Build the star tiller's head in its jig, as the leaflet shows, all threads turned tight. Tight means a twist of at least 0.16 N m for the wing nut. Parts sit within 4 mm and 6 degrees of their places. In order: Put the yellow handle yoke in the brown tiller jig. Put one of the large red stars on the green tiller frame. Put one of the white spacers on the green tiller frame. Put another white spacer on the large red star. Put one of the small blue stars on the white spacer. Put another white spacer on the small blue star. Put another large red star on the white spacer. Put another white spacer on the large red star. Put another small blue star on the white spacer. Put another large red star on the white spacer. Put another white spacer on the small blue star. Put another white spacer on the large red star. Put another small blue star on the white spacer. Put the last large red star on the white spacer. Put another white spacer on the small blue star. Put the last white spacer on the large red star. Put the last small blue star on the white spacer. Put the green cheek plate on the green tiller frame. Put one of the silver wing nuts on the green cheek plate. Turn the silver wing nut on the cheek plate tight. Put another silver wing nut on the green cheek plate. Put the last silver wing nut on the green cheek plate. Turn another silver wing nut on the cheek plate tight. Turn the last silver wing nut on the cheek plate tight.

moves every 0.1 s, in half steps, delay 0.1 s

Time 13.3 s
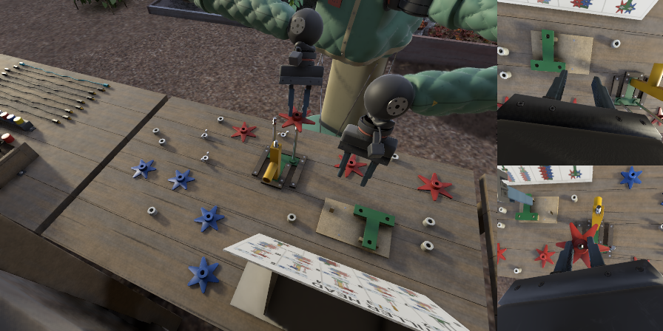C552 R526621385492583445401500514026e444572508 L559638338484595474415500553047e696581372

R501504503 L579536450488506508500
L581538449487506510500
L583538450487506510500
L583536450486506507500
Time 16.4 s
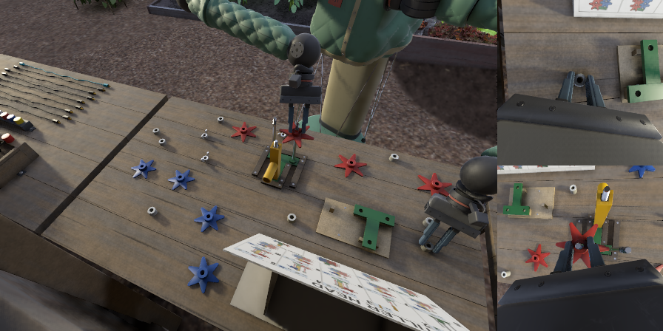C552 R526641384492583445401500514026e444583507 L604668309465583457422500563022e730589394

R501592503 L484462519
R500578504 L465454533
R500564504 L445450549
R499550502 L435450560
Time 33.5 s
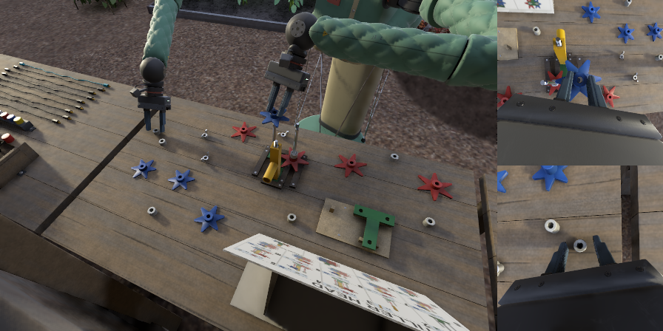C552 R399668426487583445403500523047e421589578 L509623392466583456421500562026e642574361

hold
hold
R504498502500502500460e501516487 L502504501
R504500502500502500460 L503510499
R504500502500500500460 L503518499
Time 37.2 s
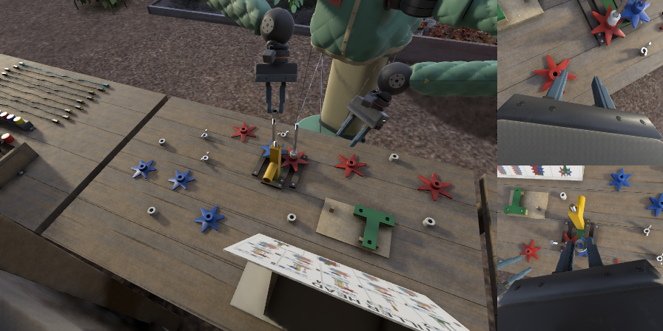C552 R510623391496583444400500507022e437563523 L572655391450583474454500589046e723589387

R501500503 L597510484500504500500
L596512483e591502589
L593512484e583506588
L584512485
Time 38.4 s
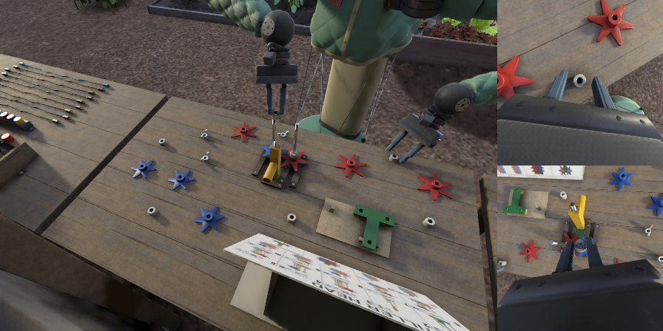C552 R510623391496583444400500506022e437563523 L608668384450583476456500590046e755587421

hold
L501498503
hold
hold
L499496502
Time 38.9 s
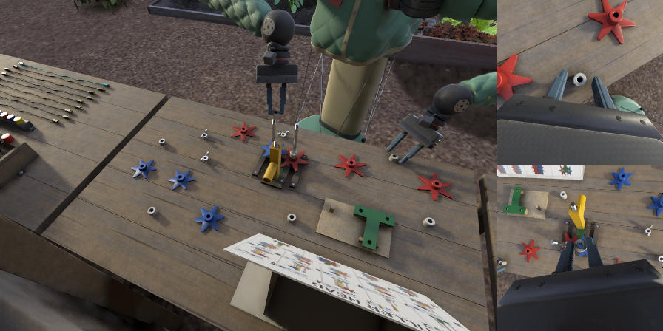C552 R510623391496583444400500507022e437563523 L608668384450583475456500590046e755587421

R498498506 L497496501
L497496503
hold
R498498504
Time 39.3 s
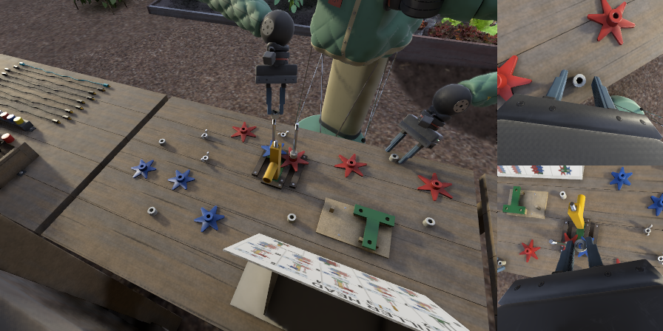C552 R510623391496583444400500506022e437564523 L608668384450583475456500590046e754587421

hold
hold
R499502502
R497508501
R498516504 L499496502
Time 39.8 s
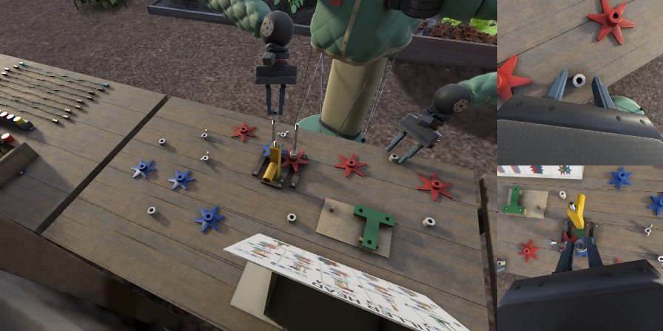C552 R510624391496583444400500506022e437564523 L608668384450583475456500590046e754587421

R498522504
R499536502
R501550503e501530487
R501568503e502540486 Le495508496
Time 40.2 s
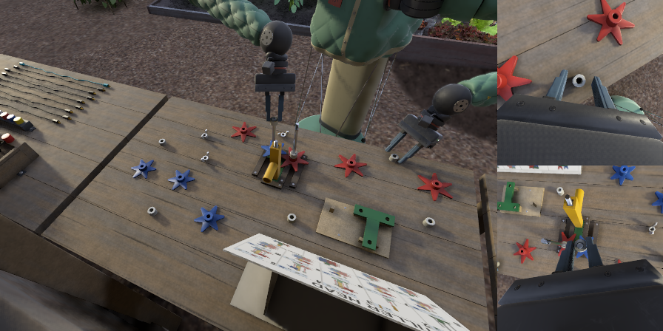C552 R509633391496583444400500506022e436569522 L608668384450583475456500590046e754587420

R501576503e502546484
R501574503
R501564503
R500550504
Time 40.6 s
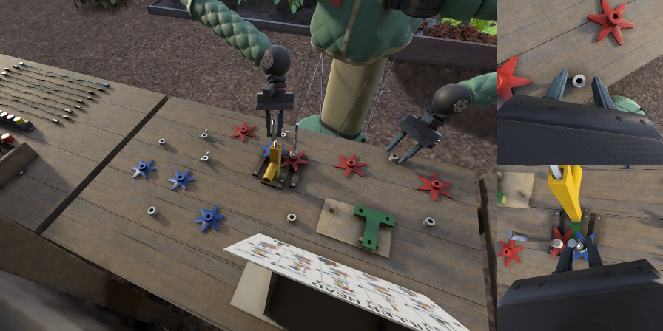C552 R510649391496583444400500506022e436578520 L607668384450583475456500590046e754588421

R498538504
R499522502
R501512503500500500524
R501504503
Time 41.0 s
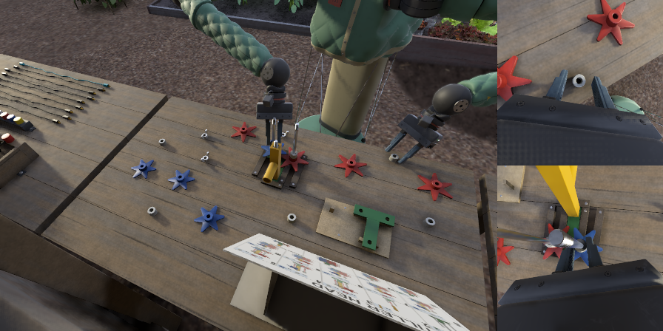C552 R510656391496583444400500506022e436582520 L608668384450583475456500590046e754588421

R499500502
hold
R498496504
R500488504
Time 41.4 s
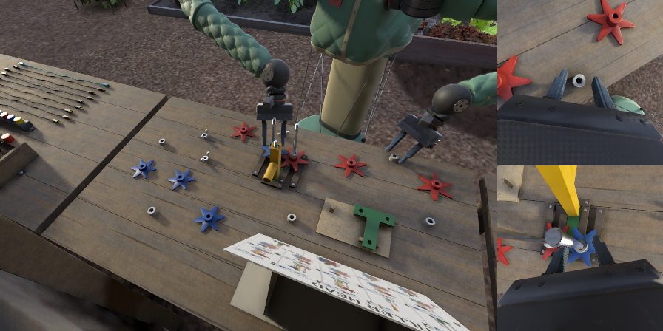C552 R509656391496583444400500506046e436582520 L608668384450583475456500590046e754588421

R501478509
R503472525
R502472544
R494480556500502500500
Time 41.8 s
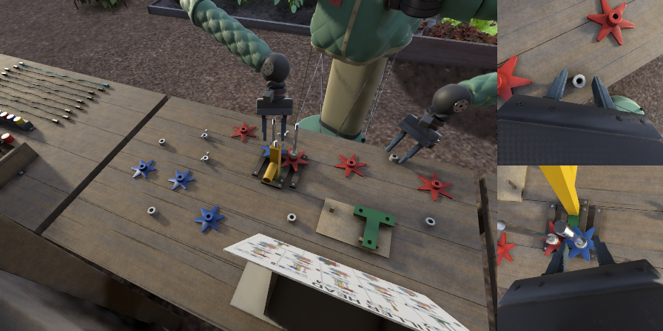C552 R510651396496583444400500506046e435579524 L607668384450583476456500590046e754588421

R481490563500506500500
R458506565500512500500
R437520563500516500500
R428528559500518500500e476518564
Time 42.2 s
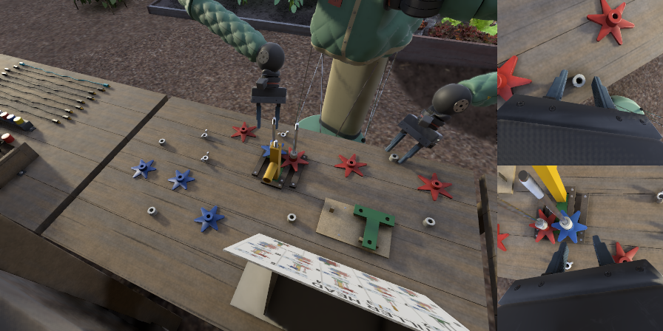C552 R501653409491583445401500515046e429580537 L607668384450583475456500590046e754588421

R432530556500520500500e481520557
R438528550500518500500e483520553
R450526542500514500500e489518543 Le492502493
R459524533500512500500
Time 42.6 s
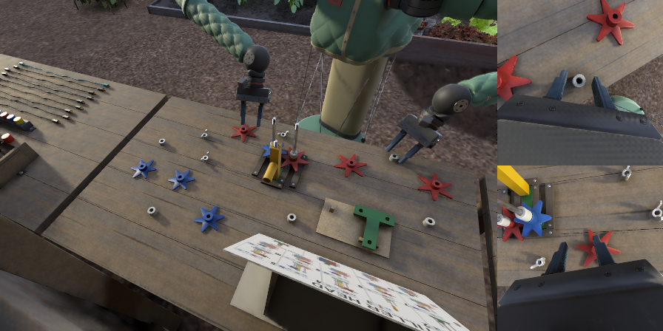C552 R488659420485583446404500527046e425584550 L607668384450583475456500590046e754587421

R470530525500508500500
R481524514500504500500
R493530508
R499522502
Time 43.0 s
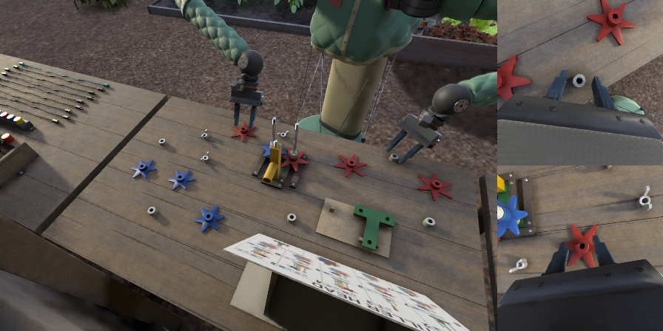C552 R483666423483583447405500531046e424588553 L608668384450583475456500590046e755588421

R502514501
hold
hold
hold
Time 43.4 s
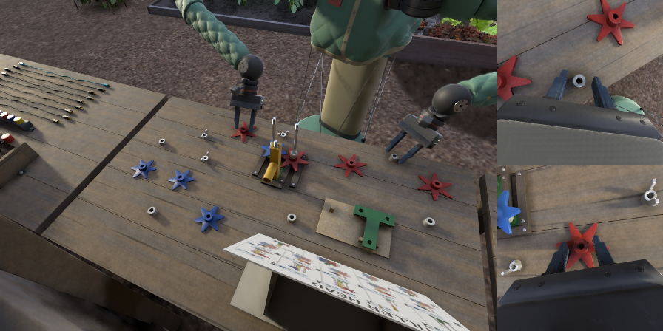C552 R483668423483583447405500531046e424589553 L607668384450583475456500590046e755588421

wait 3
R498500504500500500460
R498502504500500500460
R501502503500500500460
hold
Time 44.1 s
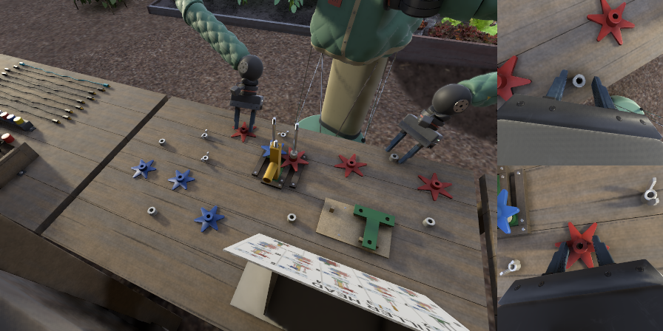C552 R483669423483583447405500531026e424590553 L607668384450583475456500590046e755588421

R501498503500500500473
R499496502
R501486503
R504472502
R519454497
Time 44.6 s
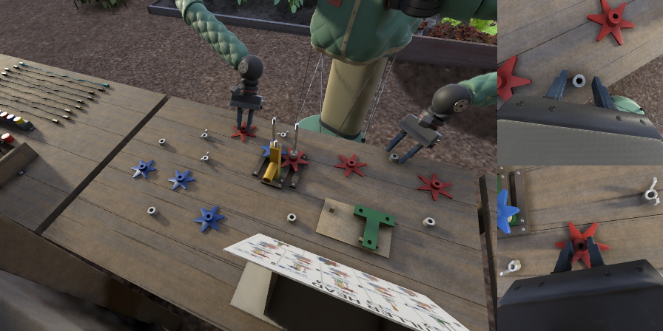C552 R483667423483583447405500531026e424588553 L607668384450583475456500590046e755588421

R539438490497498501500
R558428485499496502500
R570424481500494500500e516456444
R578422478500494500500e519454438
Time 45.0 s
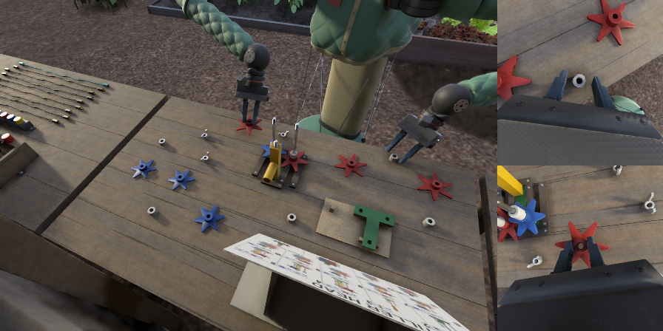C552 R493654420484583446404499529026e426580545 L608668384450583475456500590046e755588421

R576424477500494500500e525458434
R576426477500494500500e527460435
R579422476498492499500e528460438
R576424473498492499500e533458436
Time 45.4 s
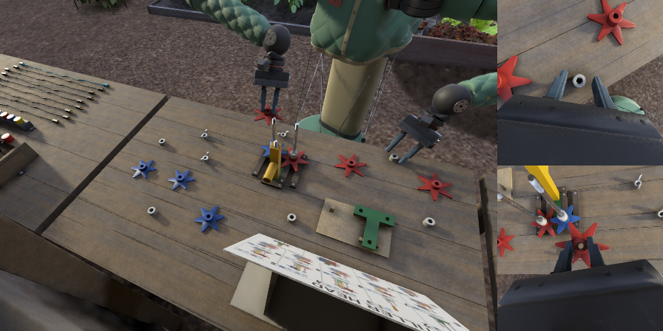C552 R510638414486583446403499524026e432570532 L607668384450583476456500590046e754588421

R575426466500494500500
R562432448500494500500
R548440431500492500500
R523464427500492500500
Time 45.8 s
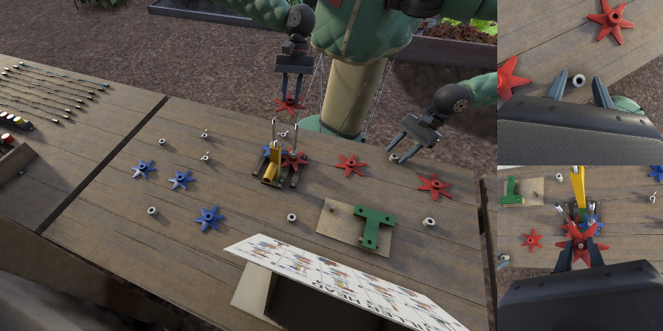C552 R525623404489583445402499519026e440562518 L608668384450583475456500590046e754589421

R505482431498494499500
R493494443
R492498456498498499500
R496500468
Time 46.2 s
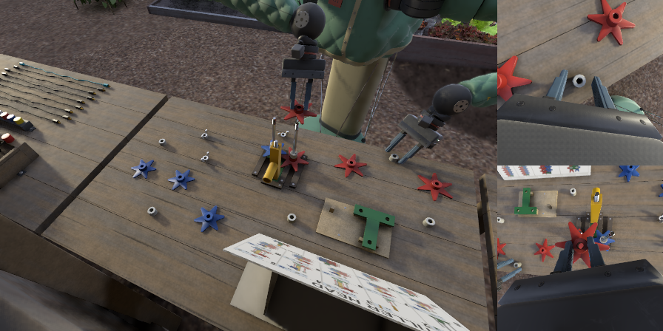C552 R526620390491583445401500516026e444562511 L607668384450583476456500590046e754589421

R497504475
R499508487500498500500
R499510497
R499504502
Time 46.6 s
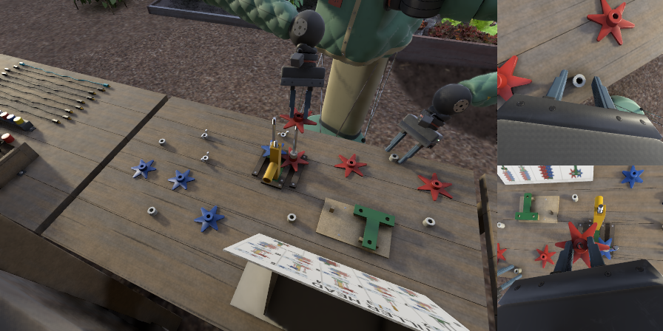C552 R526622384492583445401500514026e445564508 L608668384450583475456500590046e755589421

hold
hold
R498504504
R498512504
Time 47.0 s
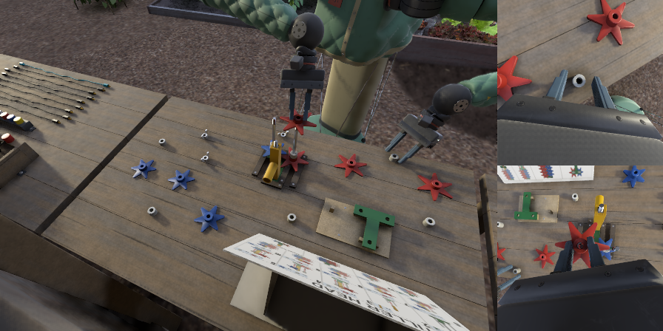C552 R526624384492583445401500514026e445565508 L608668384450583475456500590046e755589421

R498516504
R501522503 L501498503500500500460
R501536503 L501500503500500500460
R501552503 L501500503498500499460
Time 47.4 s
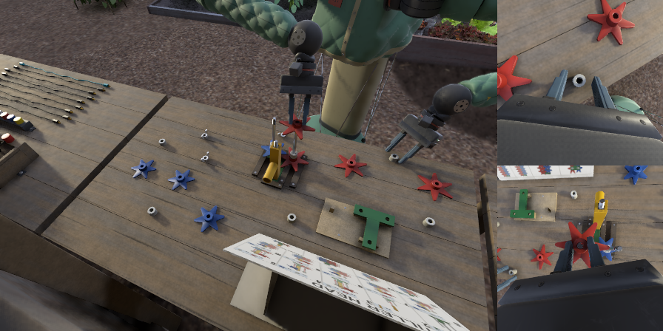C552 R525630384492583445401500514026e445568508 L608668384450583476456500590034e755588421

R499566502 L499500502498500499466
R498576504
R498572504
R501564503 L501498503
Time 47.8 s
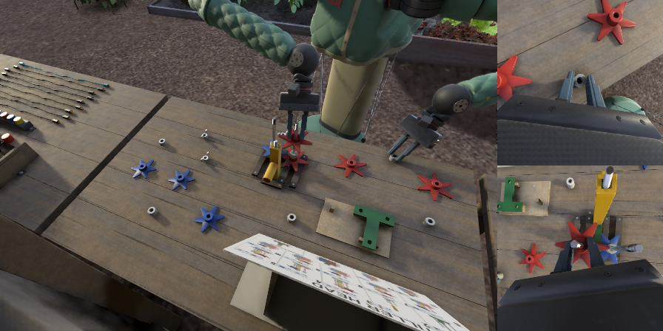C552 R525646384492583445401500514026e445578506 L608668384450583475456500590023e754588421

R501550503 L499488502
R499536502 L495476502
R498522504 L477460504500496500500
R498512504500500500520 L455450505500494500500
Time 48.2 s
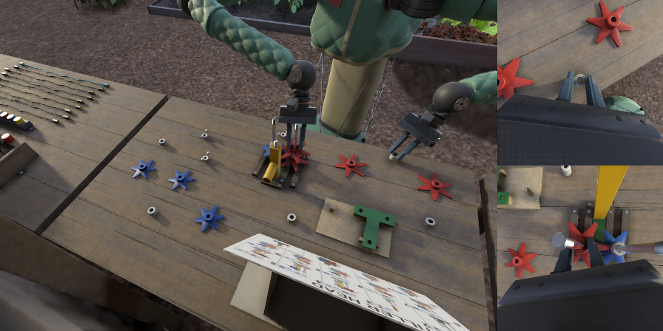C552 R525655385492583445401500514026e445584505 L606664384450583475455500589023e754588420

R499504502 L429446505500492500500
R499502502 L412446503500490500500
L404446502500488500500
R501494503 L408448503500488500500
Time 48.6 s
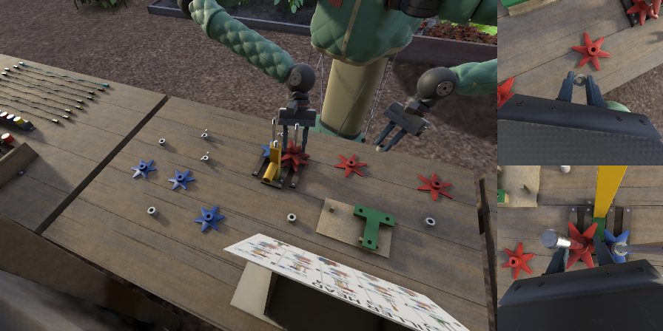C552 R525657384492583445401500514046e445584505 L588653384452583471448500586023e739589402

R502484505 L407446505499490502500
R502476512 L407446505497490501500
R505470530 L405444504498488499500e383482416
R504470547 L407448505500488500500
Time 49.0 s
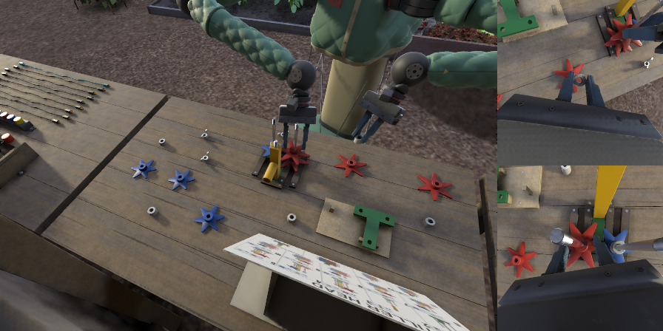C552 R526653387492583445401500514046e444582507 L567642384455583467441500581023e716586383

R491476553497504501500 L407450505500488500500e384474435
R471484549500506500500e479496535 L407450505500490500500
R440492540500508500500e476494544 L408446503499490502500
R414498532500512500500 L412448503499490502500
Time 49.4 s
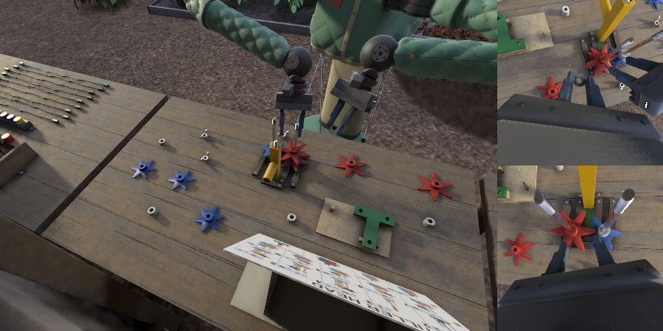C552 R519649397489583445402500518046e439578516 L547631384458583464435500576023e691579370

R402504527500514500500 L420454504498490499500
R395502524500516500500 L429458505498490499500
R395504524500516500500 L442468504500492500500
R398504523500516500500 L455476503499496502500
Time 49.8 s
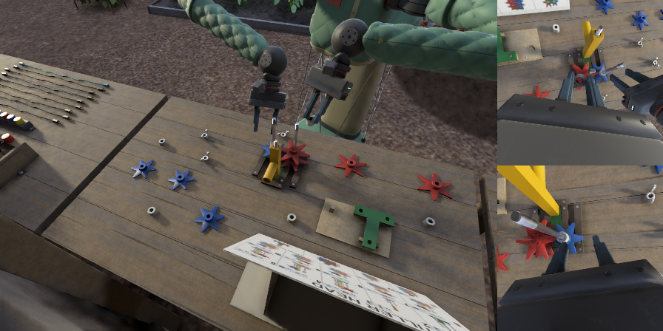C552 R496651402484583446404500529046e432579531 L531623385461583460429500571023e671575364

R398504523500516500500 L466486503499496502500
R394504521500516500500 L473492502
R394504517500516500500 L483500504500498500500
R391502512500516500500e491502533 L493506501
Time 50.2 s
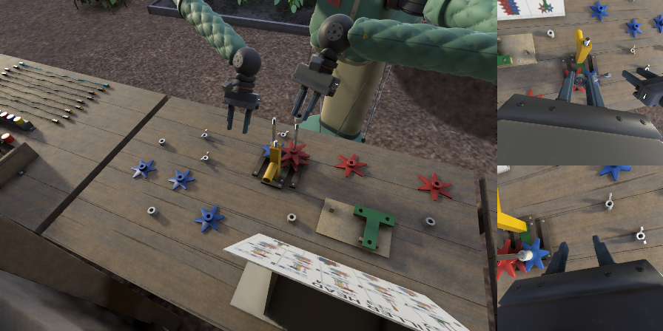C552 R473652406478583449409500541046e427581543 L525622385461583460428500569023e664574363

R391502503499516502500 L499506502e490508498
R393500493499516502500 Le492498499
R397496484500516500500
R394500478500518500500
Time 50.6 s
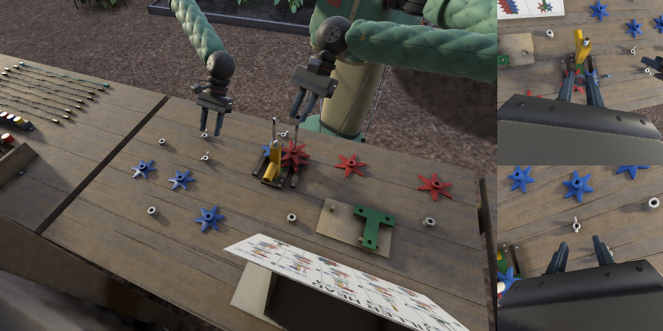C552 R450653404471583452414500551046e426580547 L525623385461583459428500569023e664574363

R397496471499516502500
R400496465500516500500
R403496462500516500500
R401496462497516501500
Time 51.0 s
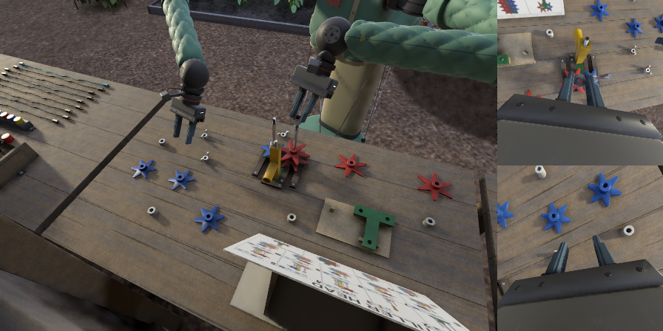C552 R427653396466583456421500562046e427581543 L525623385461583459428500569023e664574363

R405496463499516502500
R404496465499516502500
R414498467499514502500
R423502471499512502500
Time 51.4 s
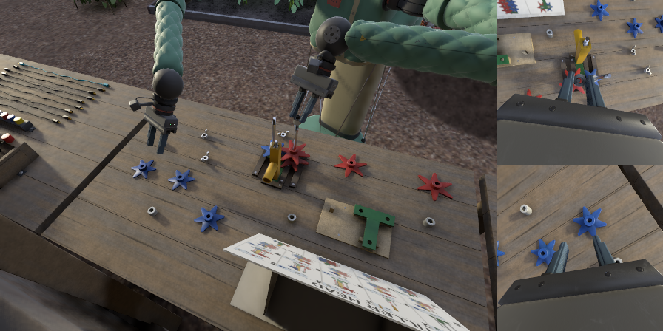C552 R406654388461583460429500570046e430583535 L525623385461583459428500569023e664574363

R443508477500510500500
R455516484498508499500
R473528491
R490538498
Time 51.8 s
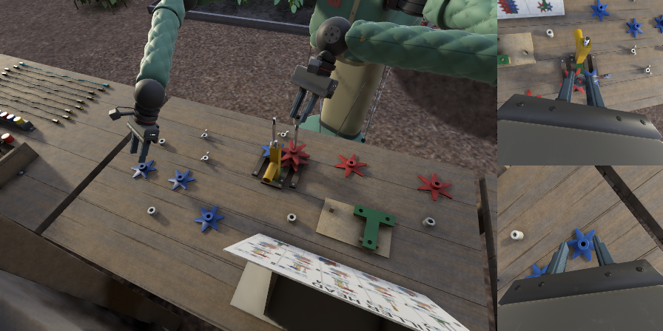C552 R396658383459583462433501574046e432587529 L525623385461583460428500569023e664574363

R499542502499500502500
R501540503
R503530503
R501516503
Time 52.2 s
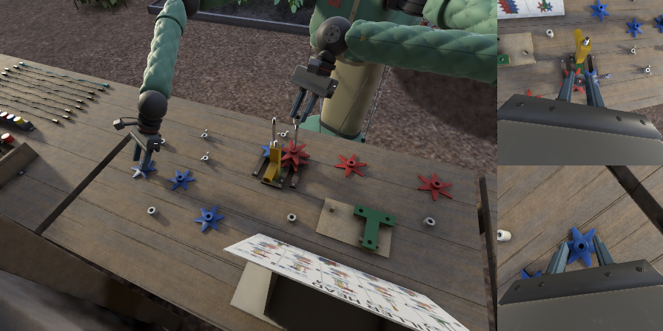C552 R396667383458583462433500574046e433592527 L525623385461583459428500569023e664574363

R500506504
hold
hold
hold
hold
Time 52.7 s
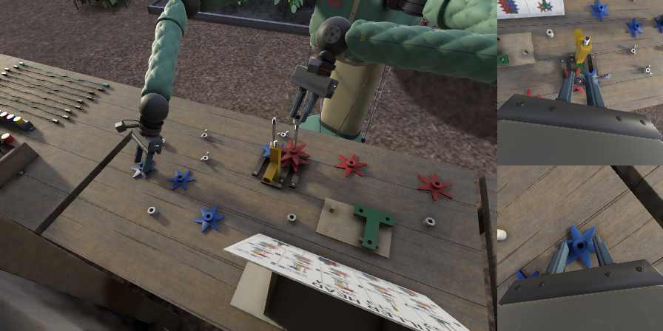C552 R396668383458583462433500574046e433592527 L525623385461583459428500569023e664574363

hold
hold
L500498504
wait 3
R501500503500500500460 L501502503
R501502503500500500460 L500512500
R501502503500500500460 L500522500
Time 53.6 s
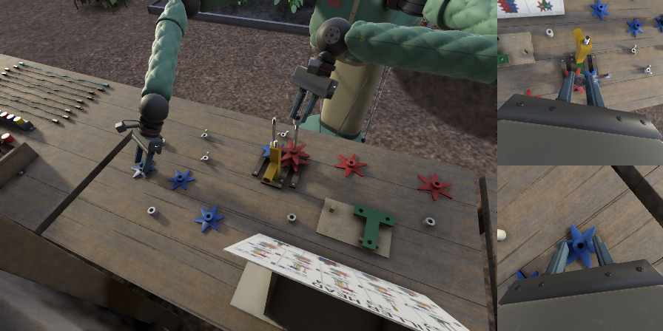C552 R396669383458583462433500574036e433593527 L525625385461583459428500569023e664575363

R499498502500500500463 L501530503
L500548504
R501496503 L498564504
R501486503 L501572503e484534498
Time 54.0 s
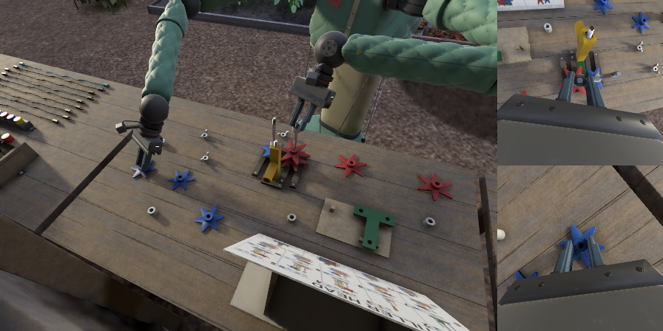C552 R396669383458583462433500574026e433593527 L525636385461583459428500569023e663580363

R506472502 L501568503e488530497
R528456505500494500500e502486494 L500558504e486528498
R553446507500490500500 L500544504
R575440507500486500500 L501524503
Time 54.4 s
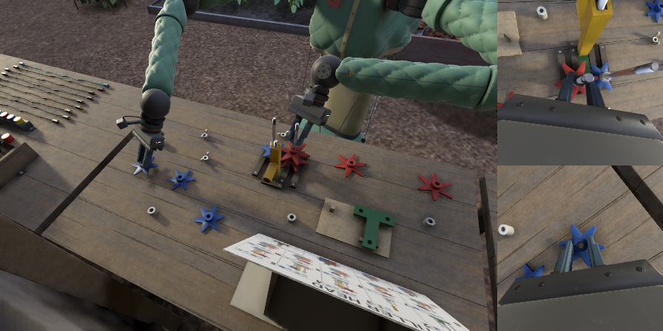C552 R402661383460583461430500571026e432587530 L525649385461583459428500569023e663585362

R593448510500482500500 L501516503500500500524
R598446510500480500500 L499504502
R600448509501480498500
R603446507501480498500 L498498504
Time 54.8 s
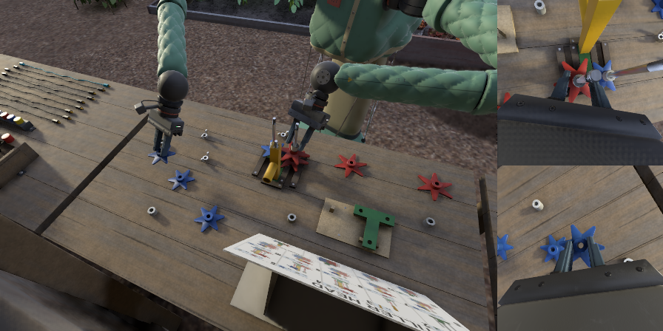C552 R423650385466583456421500561026e430581534 L525651385461583460428500569047e663586362

R601446507500482500500 L500496504
R602446509500480500500 L502486505
R600446509501480498500 L505476509
R599446510501482498500 L519470523
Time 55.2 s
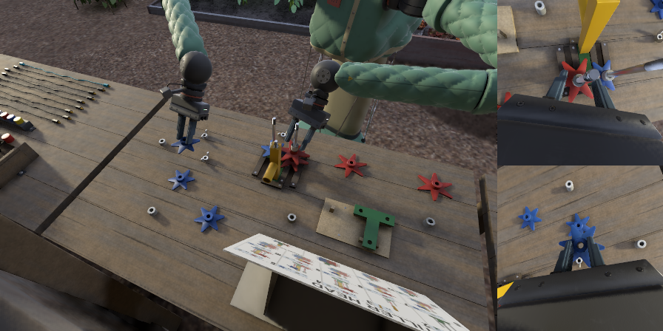C552 R445639386472583451413500549026e430575536 L525649385461583460428500569047e663586362

R602448509500480500500e509476484 L536470534
R602446509498480499500e509476482 L553482530500494500500e529494508
R600450509498480499500e510480480 L565498516500488500500
R602454509500480500500 L580516496500480500500
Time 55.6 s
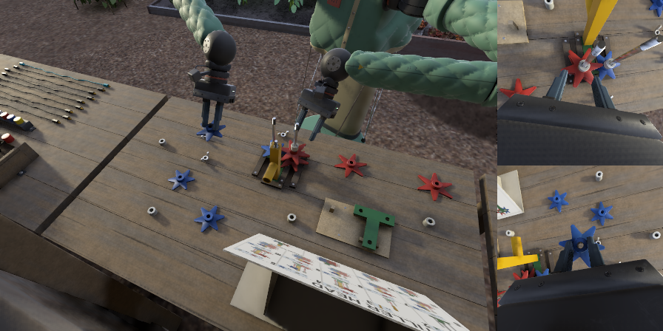C552 R467628388480582447406500535026e431568534 L536646391463583458425500566047e671584364

R607460509501480498500 L593530478500472500500
R607466509501482498500 L600540467499468497500
R602472509500482500500 L597538468499468497500e569518522
R593482510500482500500 L588536471500470500500e562512523
